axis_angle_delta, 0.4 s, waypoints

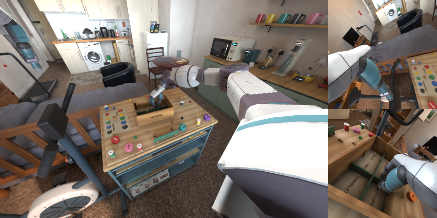R 722 -550 53, -1 4 -100, 40 92 3, 1, tips 21 46 153, 29 68 154, 6 67 155. L 831 -41 492, 0 0 -100, -100 0 0, 119, tips 22 14 152, 30 -130 154, 6 -130 154. Camera 179 -62 621, 52 -56 -64, -73 -68 0

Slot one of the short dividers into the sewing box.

right position: 0.0 0.0 -0.1; rotation: -0.01 0.97 -0.25 0.1; gripper: 1.0; thumb: 0.0 -0.5 0.0; index: 0.0 0.5 0.0; middle: 0.0 0.5 0.0
left position: 0.0 0.0 0.0
